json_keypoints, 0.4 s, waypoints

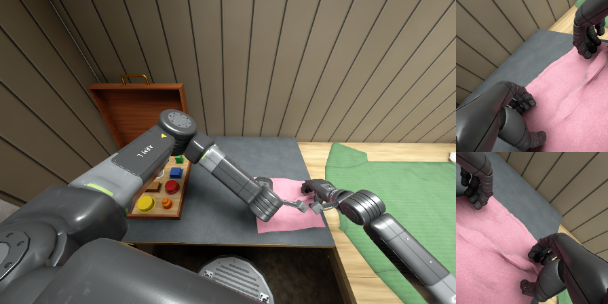R 435 -186 837, 5 4 -100, 90 43 7, 42, tips 14 19 124, 21 76 126, 4 76 125, -13 77 122, -27 79 109. L 388 -18 837, 7 -1 -100, -99 -12 -6, 48, tips 15 -13 125, 21 -76 126, 4 -77 125, -13 -77 122, -28 -79 109. Base. Head 18 48. Camera 70 22 1432, 63 21 -75, 31 -95 0
{"right": {"points": [428.1, -190.7, 956.4, 406.7, -199.3, 834.6, 462.5, -173.1, 838.6], "thumb": [14.0, 19.4, 123.9], "index": [21.2, 76.4, 125.7], "middle": [4.2, 75.9, 125.3], "ring": [-12.7, 76.9, 121.8], "little": [-27.5, 78.7, 109.1]}, "left": {"points": [379.7, -16.5, 957.2, 353.8, -22.3, 835.3, 421.3, -13.8, 839.6], "thumb": [15.3, -13.0, 124.9], "index": [21.1, -76.0, 125.6], "middle": [4.0, -76.5, 125.1], "ring": [-12.7, -76.8, 122.1], "little": [-27.5, -78.6, 109.4]}, "base": [0.0, 0.0, 0.000], "head": [0.316, 0.839]}

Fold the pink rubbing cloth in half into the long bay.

{"right": {"points": [433.3, -189.1, 953.7, 417.7, -195.0, 832.2, 462.5, -173.8, 835.7], "thumb": [15.1, 21.6, 123.7], "index": [21.2, 76.7, 125.1], "middle": [4.3, 75.7, 125.0], "ring": [-12.7, 77.1, 121.8], "little": [-27.3, 79.1, 108.8]}, "left": {"points": [385.9, -14.1, 955.7, 368.2, -18.5, 834.2, 420.4, -11.9, 837.8], "thumb": [13.6, -19.5, 124.0], "index": [20.5, -76.3, 125.7], "middle": [4.1, -76.2, 125.3], "ring": [-12.7, -76.2, 122.0], "little": [-27.5, -78.5, 109.3]}}
